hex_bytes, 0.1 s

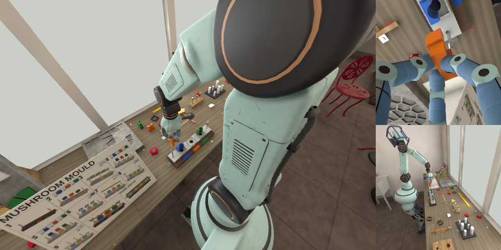R -70 510 346, -1 100 -1, -23 -1 -97, 6, tips 0 -12 146, 8 5 147, -11 5 147. Base. Camera 725, 0 78 63, 100 0 0

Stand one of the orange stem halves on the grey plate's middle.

8AE727860800800800FFF800800800800800800800800800800800800
